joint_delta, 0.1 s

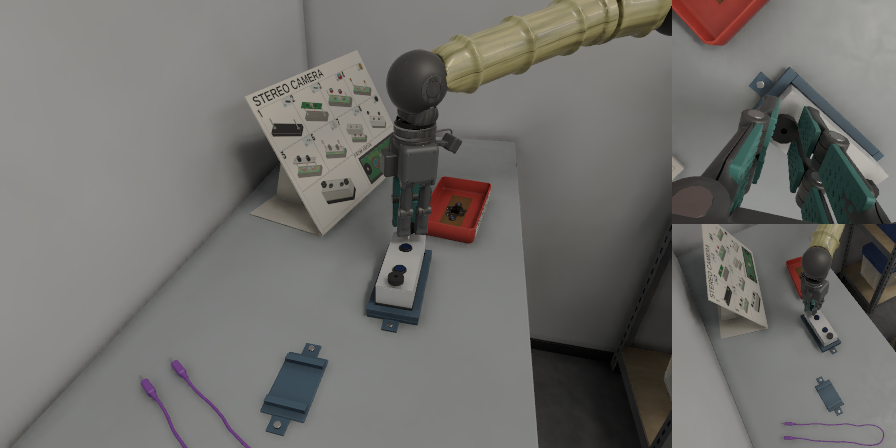R joints 114 39 65 94 -72 -80 -165, 799 -184 92, 0 0 -100, -57 82 0, 20. Torso joints 488. Camera 609 433 498, 40 -74 -54, -89 -45 -5

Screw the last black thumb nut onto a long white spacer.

R499499499500499502501496
